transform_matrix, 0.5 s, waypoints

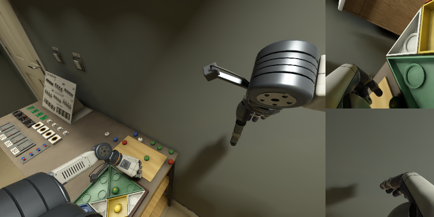R 468 5 467, 0 0 -100, 100 -9 0, 96, tips 15 -12 123, 21 106 124, 4 106 125, -13 107 122, -28 104 102. L 369 348 51, 41 2 -91, -5 100 0, 21, tips 15 -22 124, 15 -72 125, 7 -43 74, -10 -40 66, -22 -39 60. Base. Camera 123 44 751, 67 40 -62, 51 -86 0
right matrix: 0.087 0.996 -0.002 0.468 0.996 -0.087 0.000 0.005 0.000 -0.002 -1.000 0.467; gripper: 0.096; thumb: 0.015 -0.012 0.123; index: 0.021 0.106 0.124; middle: 0.004 0.106 0.125; ring: -0.013 0.107 0.122; little: -0.028 0.104 0.102
left matrix: -0.909 -0.046 0.413 0.369 -0.043 0.999 0.016 0.348 -0.414 -0.003 -0.910 0.051; gripper: 0.021; thumb: 0.015 -0.022 0.124; index: 0.015 -0.072 0.125; middle: 0.007 -0.043 0.074; ring: -0.010 -0.040 0.066; little: -0.022 -0.039 0.060
base: 0.000 0.000 0.000

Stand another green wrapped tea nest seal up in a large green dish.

right matrix: 0.087 0.996 -0.002 0.469 0.996 -0.087 0.000 0.005 0.000 -0.002 -1.000 0.467
left matrix: -0.909 -0.046 0.413 0.370 -0.043 0.999 0.016 0.348 -0.414 -0.003 -0.910 0.029; gripper: 0.026; thumb: 0.015 -0.019 0.124; index: 0.015 -0.075 0.125; middle: 0.007 -0.044 0.074; ring: -0.010 -0.040 0.065; little: -0.021 -0.039 0.060
